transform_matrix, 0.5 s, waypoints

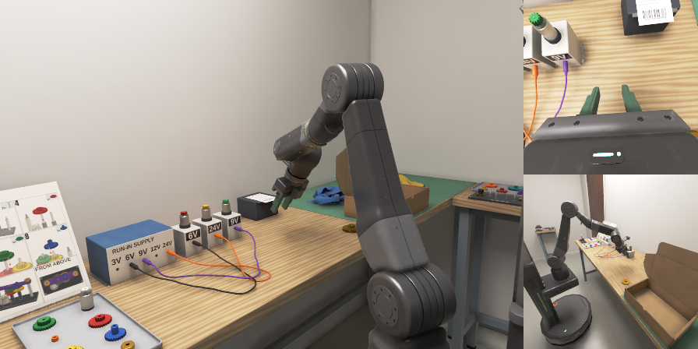R 573 -346 103, 52 -11 -84, -20 -98 0, 40. Base. Camera -119 701 476, 58 -79 -20, -81 -58 -4
matrix: 0.826 -0.204 0.525 0.573 -0.172 -0.979 -0.108 -0.346 0.536 -0.001 -0.844 0.103; gripper: 0.040
base: 0.000 0.000 0.000

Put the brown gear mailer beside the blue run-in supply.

matrix: 0.836 -0.220 0.503 0.460 -0.180 -0.975 -0.129 -0.500 0.519 0.017 -0.855 0.120
